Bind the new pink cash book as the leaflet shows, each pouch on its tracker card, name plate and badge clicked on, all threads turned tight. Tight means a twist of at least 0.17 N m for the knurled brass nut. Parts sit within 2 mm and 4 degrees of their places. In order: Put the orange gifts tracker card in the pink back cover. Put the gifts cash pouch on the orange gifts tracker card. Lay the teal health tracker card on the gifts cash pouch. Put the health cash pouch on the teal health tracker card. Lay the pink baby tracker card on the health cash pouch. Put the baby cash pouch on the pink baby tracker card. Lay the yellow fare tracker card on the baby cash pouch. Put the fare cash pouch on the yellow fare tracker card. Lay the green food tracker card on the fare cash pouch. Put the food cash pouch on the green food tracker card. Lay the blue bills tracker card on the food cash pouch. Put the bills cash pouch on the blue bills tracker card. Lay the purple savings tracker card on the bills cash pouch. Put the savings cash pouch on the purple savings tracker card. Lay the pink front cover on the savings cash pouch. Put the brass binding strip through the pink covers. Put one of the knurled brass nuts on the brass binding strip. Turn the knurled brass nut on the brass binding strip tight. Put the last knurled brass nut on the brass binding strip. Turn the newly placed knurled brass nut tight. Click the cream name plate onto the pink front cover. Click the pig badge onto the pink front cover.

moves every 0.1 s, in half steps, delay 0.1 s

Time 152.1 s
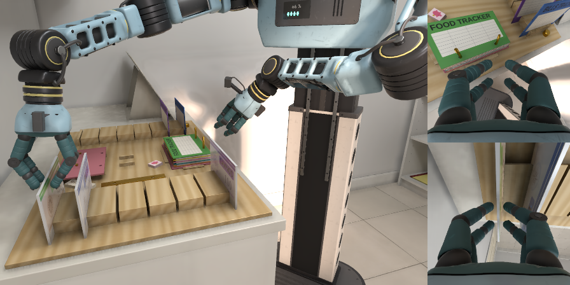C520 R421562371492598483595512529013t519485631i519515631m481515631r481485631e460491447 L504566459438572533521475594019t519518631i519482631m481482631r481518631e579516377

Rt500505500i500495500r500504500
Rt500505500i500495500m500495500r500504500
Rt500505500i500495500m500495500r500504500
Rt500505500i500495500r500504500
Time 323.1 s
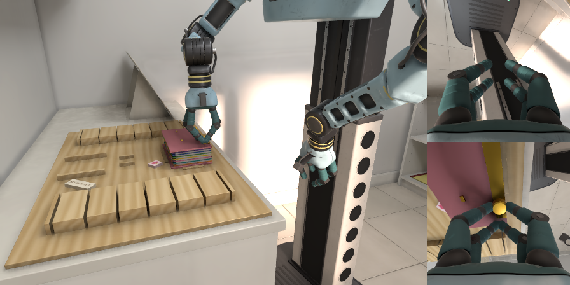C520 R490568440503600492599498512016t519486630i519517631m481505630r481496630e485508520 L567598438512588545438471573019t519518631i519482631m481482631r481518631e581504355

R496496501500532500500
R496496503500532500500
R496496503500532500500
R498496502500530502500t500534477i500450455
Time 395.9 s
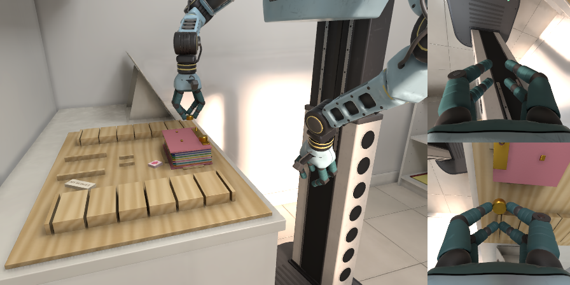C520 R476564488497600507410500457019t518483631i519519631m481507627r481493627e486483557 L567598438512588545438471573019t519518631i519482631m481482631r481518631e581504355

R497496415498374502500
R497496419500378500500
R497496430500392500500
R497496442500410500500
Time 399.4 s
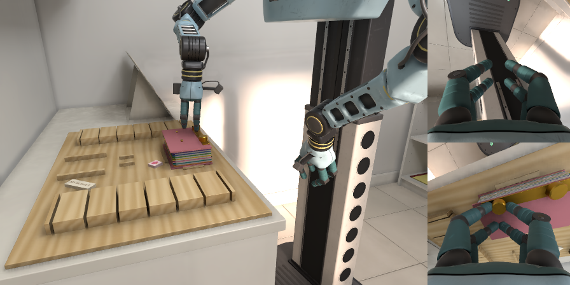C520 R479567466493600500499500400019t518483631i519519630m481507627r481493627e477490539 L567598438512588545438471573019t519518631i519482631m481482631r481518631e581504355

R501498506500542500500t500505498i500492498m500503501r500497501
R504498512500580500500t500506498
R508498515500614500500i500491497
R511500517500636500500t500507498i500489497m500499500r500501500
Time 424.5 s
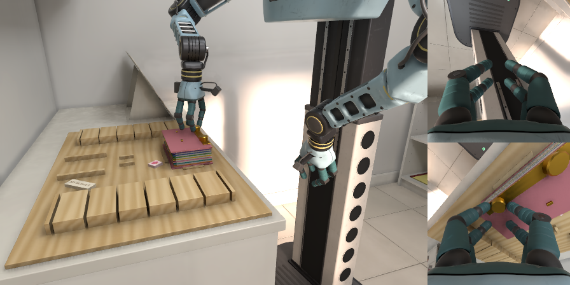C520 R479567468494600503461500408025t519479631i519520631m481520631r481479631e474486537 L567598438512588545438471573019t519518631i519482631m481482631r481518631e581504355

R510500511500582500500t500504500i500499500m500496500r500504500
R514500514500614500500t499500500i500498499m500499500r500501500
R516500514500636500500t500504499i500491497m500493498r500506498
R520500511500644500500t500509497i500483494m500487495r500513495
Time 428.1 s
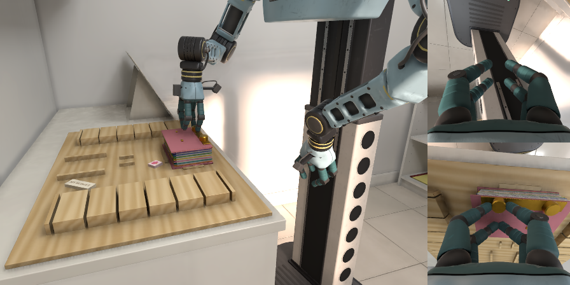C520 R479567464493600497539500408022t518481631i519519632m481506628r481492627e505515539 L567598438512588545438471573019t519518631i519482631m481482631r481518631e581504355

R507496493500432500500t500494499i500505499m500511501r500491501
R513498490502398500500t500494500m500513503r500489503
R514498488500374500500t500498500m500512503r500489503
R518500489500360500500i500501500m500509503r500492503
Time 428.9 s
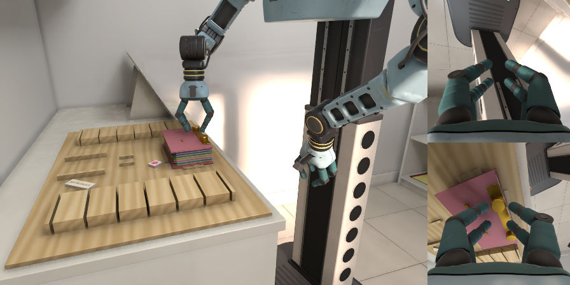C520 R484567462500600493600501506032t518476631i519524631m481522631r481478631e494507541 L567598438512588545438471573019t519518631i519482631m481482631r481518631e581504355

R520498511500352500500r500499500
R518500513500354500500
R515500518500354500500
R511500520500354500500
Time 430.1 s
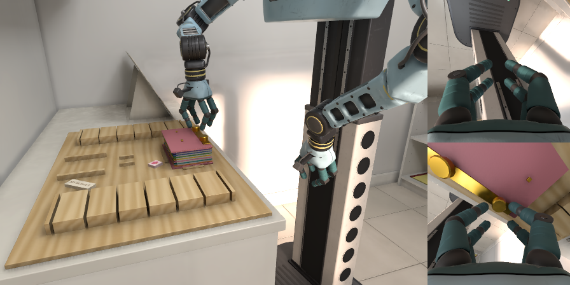C520 R485567470503600507409500541031t518476631i519524631m481524631r481477631e480493540 L567598438512588545438471573019t519518631i519482631m481482631r481518631e581504355

R480498503500352500500
R479498497500354500500
R481498495500354500500
R484500490500354500500
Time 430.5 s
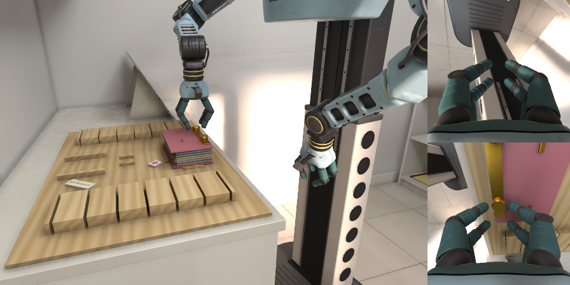C520 R482567470498600507405500469031t518476631i519524631m481524631r481477631e477490539 L567598438512588545438471573019t519518631i519482631m481482631r481518631e581504355

R488500488500366500500
R492502487500388500500
R494502491500420500500
hold
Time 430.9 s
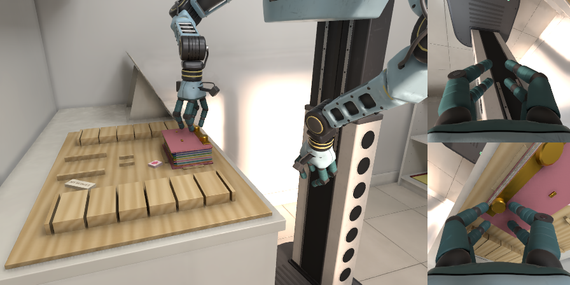C520 R479567468494600504455500411031t518476631i519524631m481524631r481477631e474486537 L567598438512588545438471573019t519518631i519482631m481482631r481518631e581504355

hold
hold
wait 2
Rt500504500i500495500m500495500r500505500
R500498502500506500500
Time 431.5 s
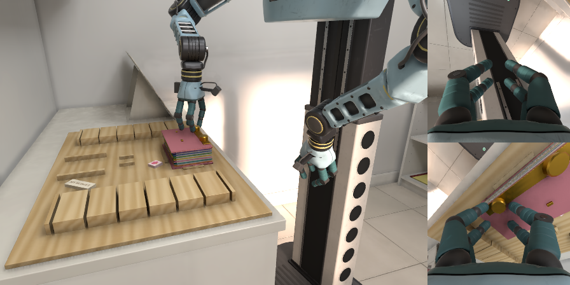C520 R479567468494600503462501407030t518477631i519523631m481523631r481477631e474486537 L567598438512588545438471573019t519518631i519482631m481482631r481518631e581504355

R501498504500522500500t500504500i500495500m500495500r500505500
R503498508500546500500t500504500i500495500m500495500r500505500
R508500511500582500500t500504500i500495500m500496500
R514500514500614500500t500502500i500495499m500496499r500504499
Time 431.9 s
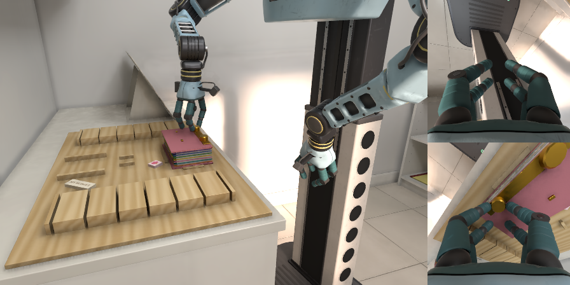C520 R479567469494600504448501415022t518481631i519519632m481518631r481483631e475486538 L567598438512588545438471573019t519518631i519482631m481482631r481518631e581504355

R518500513500636500500t500506497i500488495m500490496r500510496
R522500511500644500500t500511495i500481492m500484493r500516493
R523500506500648500500t501512495i500480491m500485493r500515493
R525500502500648500500t501513496i500480491m500489495r500511495
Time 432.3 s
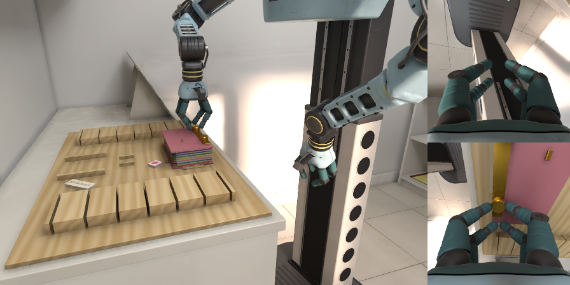C520 R483567471500600507401501484019t518482630i519518631m481506627r481494627e478490540 L567598438512588545438471573019t519518631i519482631m481482631r481518631e581504355

R524500498500648500500
R523500492500648500500
R520500487500648500500t500512496
R516500485500648500500
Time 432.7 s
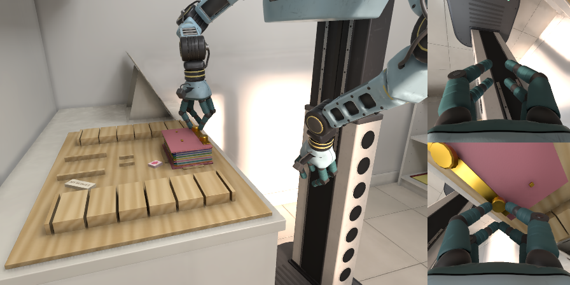C520 R486567470505600505423501564019t519483630i519518631m481506627r481494627e481494541 L567598438512588545438471573019t519518631i519482631m481482631r481518631e581504355

R513500482500650500500
R509500480500650500500
R505500479500650500500
R498500478500648500500
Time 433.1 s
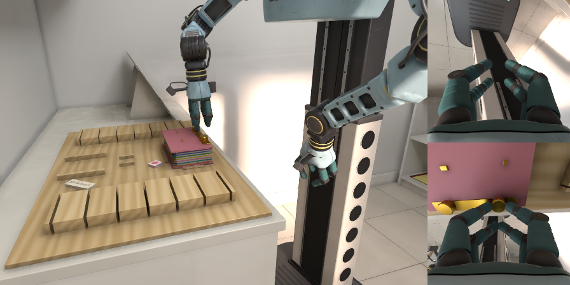C520 R488567466507600499499501600019t519483630i519517631m481506627r481494627e485498542 L567598438512588545438471573019t519518631i519482631m481482631r481518631e581504355

R495500479500648500500
R489500482500648500500
R487500484500648500500
R484502488500650500500
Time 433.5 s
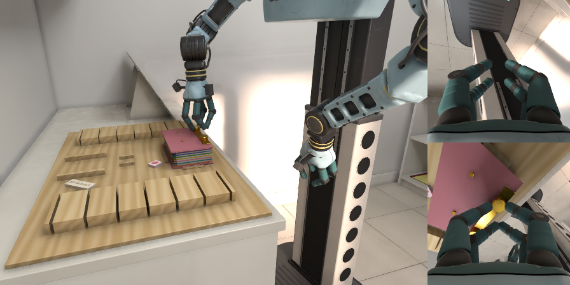C520 R487567463505600495567501574018t519483630i519517631m481506627r481494627e488502542 L567598438512588545438471573019t519518631i519482631m481482631r481518631e581504355

R481502493500650500500
R479502497498650500500t500509497i501482493m500495498r500505498
R478502501498648500500t500504499i501490497m500501501r500499501
R479504507500648500500t500502500i501493499m500503502r500497502
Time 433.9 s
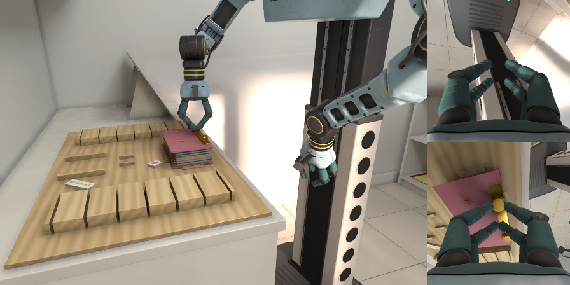C520 R483567462498600493599501487016t519484630i519516630m481507627r481494627e495508541 L567598438512588545438471573019t519518631i519482631m481482631r481518631e581504355

R480504511500648500500
R484504515500646500500
R488504516500626502500i501492497m500501500
R492504515500598502500t500504499
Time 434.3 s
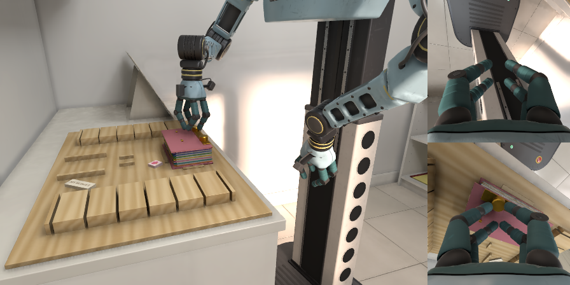C520 R480567463495600496565500424018t519483631i519517631m481509629r481492629e501512540 L567598438512588545438471573019t519518631i519482631m481482631r481518631e581504355

R496504511500560502500i501492498
R499504506i501492498
R501504504500510500500
hold
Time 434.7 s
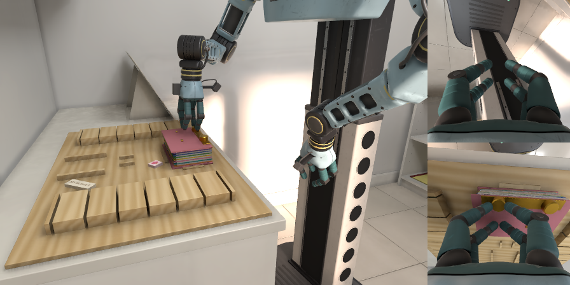C520 R479567465493600498534500406017t518483630i519517631m481509628r481491629e506515539 L567598438512588545438471573019t519518631i519482631m481482631r481518631e581504355

hold
hold
R500502502500494502500t500502500i501496499
R502500500500484502500t500501500i500500499
R504500497500466502500t500498500i500502500m500502500r500498500
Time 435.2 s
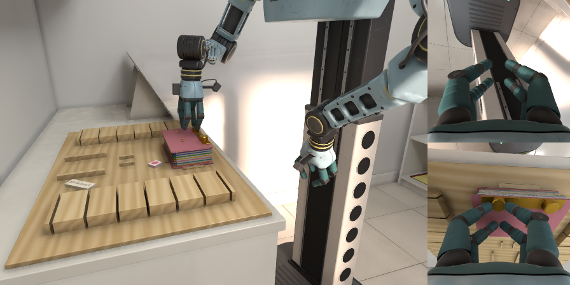C520 R479567465493600498535500406018t518483631i519517631m481509628r481491629e506515539 L567598438512588545438471573019t519518631i519482631m481482631r481518631e581504355

R505500493500446500500t500495500i500504500m500505500r500495500
R509500491500412500500t500493500i500506500m500510501r500489501
R512500488500384500500t500494500i500506500m500511502r500489502
R518498489500364500500t500498500i500503500m500509502r500490502
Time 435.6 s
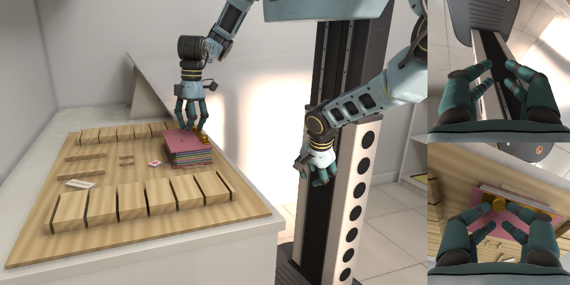C520 R480567463494600496565501424028t518477631i519522631m481515629r481485629e503513539 L567598438512588545438471573019t519518631i519482631m481482631r481518631e581504355

R521498491500356500500
R524498496500354500500m500504501
R524500500500352500500r500498500
R523500504500352500500
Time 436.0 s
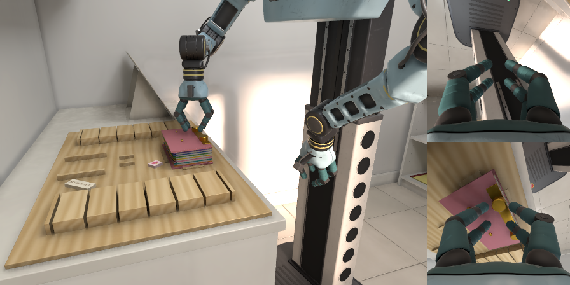C520 R483567462499600493600501496031t518477631i519524631m481522631r481478631e495508541 L567598438512588545438471573019t519518631i519482631m481482631r481518631e581504355

R522500509500354500500
R518498513502354500500
R517498516502354500500
R513498520502352500500
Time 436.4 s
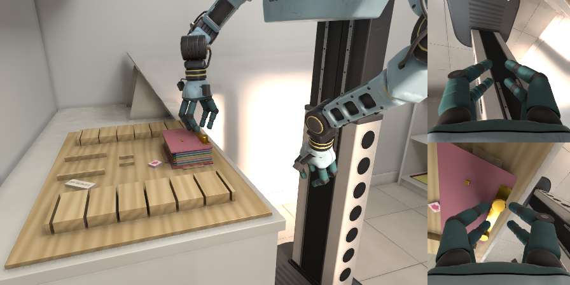C520 R487567463504600495569501572031t518477631i519524631m481523631r481477631e489503542 L567598438512588545438471573019t519518631i519482631m481482631r481518631e581504355

R509500521500352500500
R505500521500352498500
R500500522500352500500
R495498521502354500500
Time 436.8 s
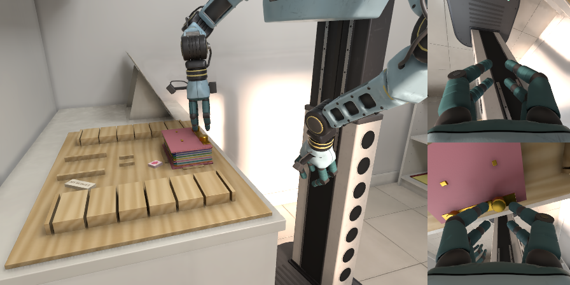C520 R488567467506600501481500598031t518477631i519524631m481523631r481477631e484497541 L567598438512588545438471573019t519518631i519482631m481482631r481518631e581504355

R491498520502354500500
R487498518502354500500
R484500515502352500500
R481500509500352500500
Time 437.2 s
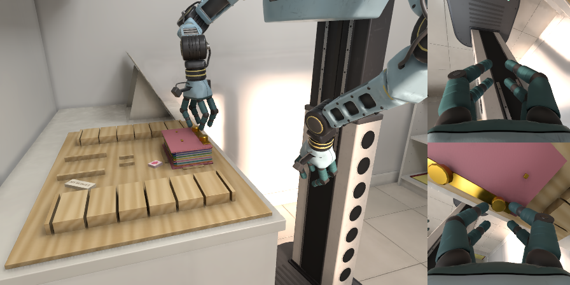C520 R486567470503600506414499551031t518477631i519524631m481523631r481477631e480493541 L567598438512588545438471573019t519518631i519482631m481482631r481518631e581504355

R481500505500352500500
R480498499500352500500
R481498495502352500500
R483498493502354500500
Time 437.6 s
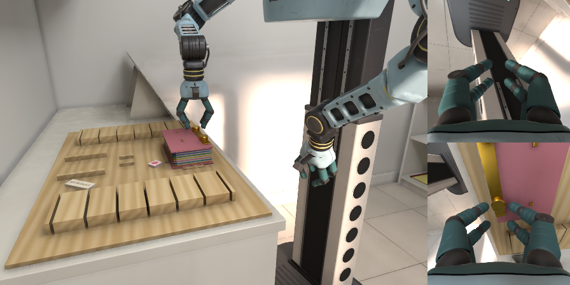C520 R482567471498600507402499478031t518477631i519524631m481523631r481477631e478490540 L567598438512588545438471573019t519518631i519482631m481482631r481518631e581504355

R484500488502358500500
R488500488500376500500
R492502489500402500500
R497502494500440500500
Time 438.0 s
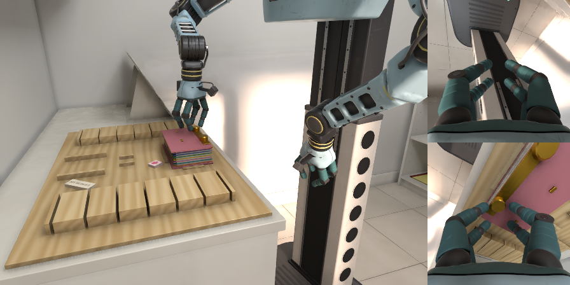C520 R479567468494600504451500413031t518477631i519524631m481523631r481477631e475486538 L567598438512588545438471573019t519518631i519482631m481482631r481518631e581504355

hold
hold
R502500500
hold
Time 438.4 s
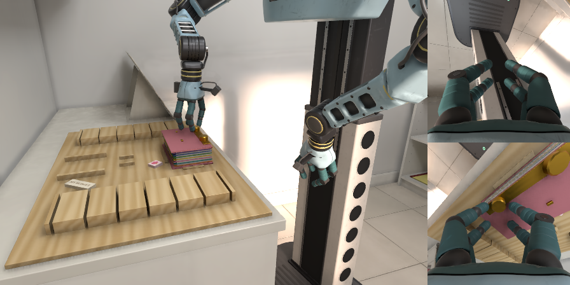C520 R479567468493600503463500407031t518477631i519524631m481523631r481477631e474486537 L567598438512588545438471573019t519518631i519482631m481482631r481518631e581504355

hold
Rt500504500i500496500m500496500r500504500
R502500502500506500500
R503500504500522500500t500504500i500496500m500495500r500504500
R505498505500544500500t500504500i500496500m500496500r500504500
R508498511500580500500t500504500i500496500m500496500r500504500
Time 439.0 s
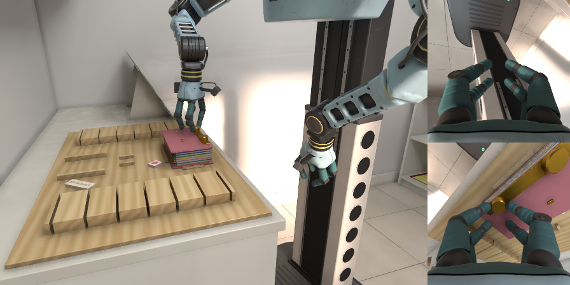C520 R479567468494600503456500410024t518480631i519520631m481519631r481481631e474486537 L567598438512588545438471573019t519518631i519482631m481482631r481518631e581504355

R514498512500610500500t500499500i500496500m500496500r500504500
R518500511500632502500t500502499i500496499m500497499r500503499
R520500511500640502500t500507497i500489496m500491496r500509496
R522500509500644500500t500513495i500483493m500485493r500515493
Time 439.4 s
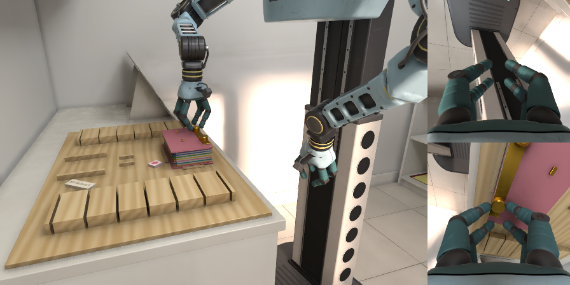C520 R482567470497600507408500461021t518481631i519518631m481514630r481486630e477489539 L567598438512588545438471573019t519518631i519482631m481482631r481518631e581504355

R523500504498644500500t500513495i500482492m500485493r500515493
R524500500500646500500t500512496i500482493
R523504494500646500500t500506499i500489497m500498500r500502500
R521504491500646500500t500502500i500496499m500504502r500496502
